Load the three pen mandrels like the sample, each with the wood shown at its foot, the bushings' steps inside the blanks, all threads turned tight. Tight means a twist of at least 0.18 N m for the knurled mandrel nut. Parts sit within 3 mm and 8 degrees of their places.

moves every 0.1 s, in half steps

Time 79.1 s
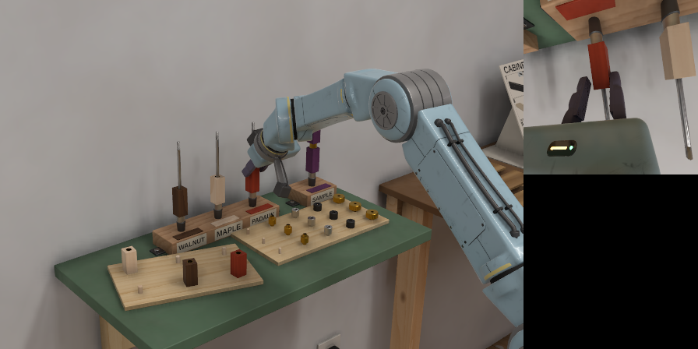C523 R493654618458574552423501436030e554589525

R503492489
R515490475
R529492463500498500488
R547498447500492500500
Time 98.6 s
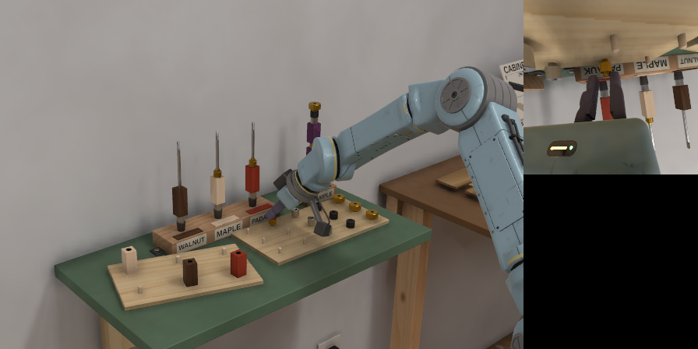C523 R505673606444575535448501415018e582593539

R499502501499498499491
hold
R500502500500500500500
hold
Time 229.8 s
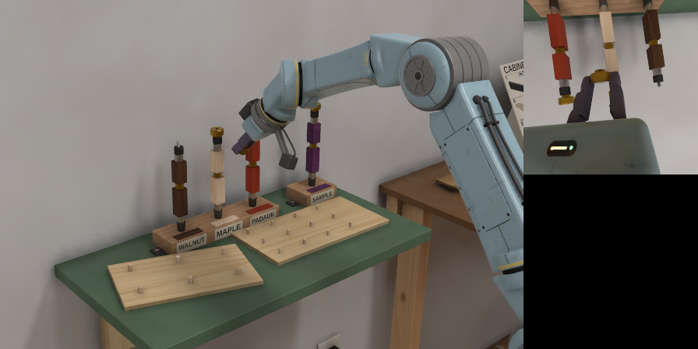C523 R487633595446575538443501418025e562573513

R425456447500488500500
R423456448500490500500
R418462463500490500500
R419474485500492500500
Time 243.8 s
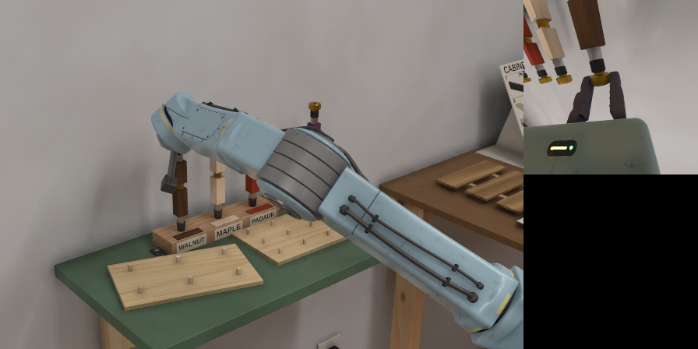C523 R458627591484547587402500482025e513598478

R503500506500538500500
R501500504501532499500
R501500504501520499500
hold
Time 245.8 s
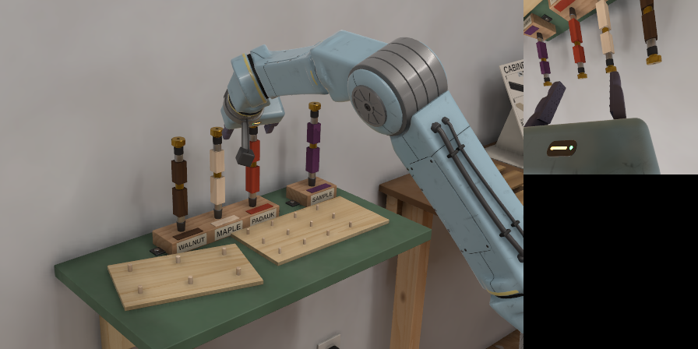C523 R487622583473574562409501459072e541569482

R568492506478470490500
R566492505479472489500
R562492503481474488500
R549494504485478489500
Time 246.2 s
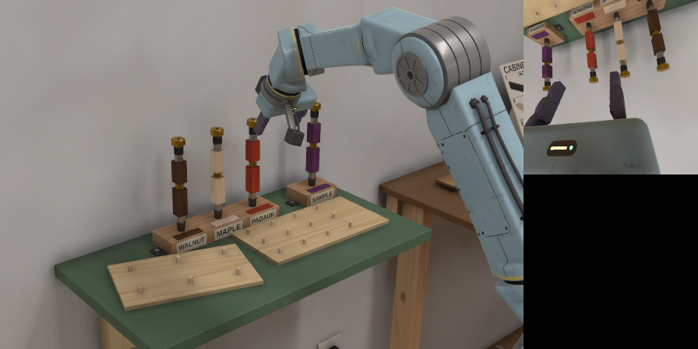C523 R501620584468584544419500441072e556564491

R538496506490482492500
R521498502496490496500
hold
hold
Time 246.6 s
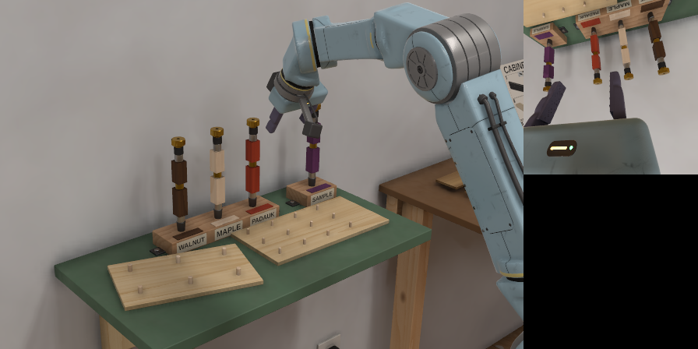C523 R505619585468586539423501436072e559563493

hold
hold
hold
hold
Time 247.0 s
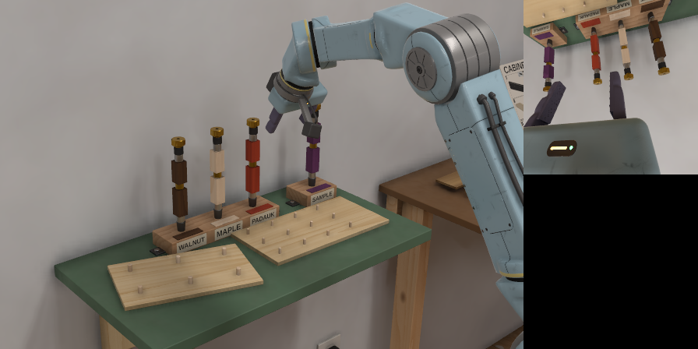C523 R505619585468586540423501436072e559563493

hold
hold
hold
hold
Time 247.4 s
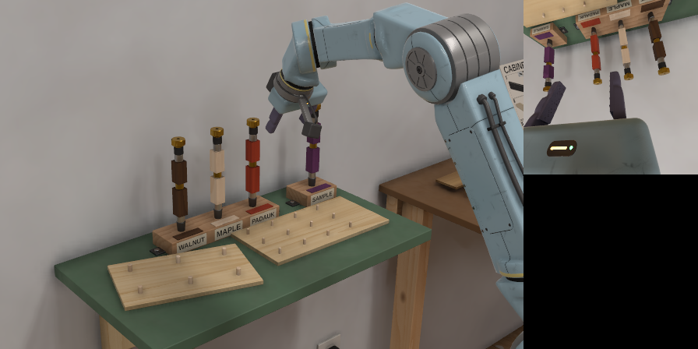C523 R505619585468586540423501436072e559563493

done
